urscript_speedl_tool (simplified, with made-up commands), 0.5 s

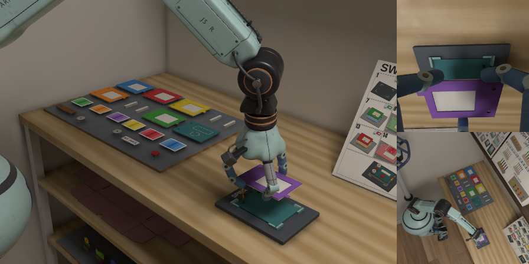R 135 502 764, 8 99 8, -24 -6 97, 84, tips 0 -36 137, 32 16 137, -67 39 147. Base. Camera 580, 1 44 90, 100 -2 0

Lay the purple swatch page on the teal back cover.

speedl(in_tool([0.001, 0.000, 0.027, 0.00, 0.00, 0.00]), a=5)
rq_move(131)
set_thumb([0.000, 0.000, 0.000])
set_index([0.000, 0.000, 0.000])
set_middle([0.000, 0.000, 0.000])
set_base([0.000, 0.000, 0.000])
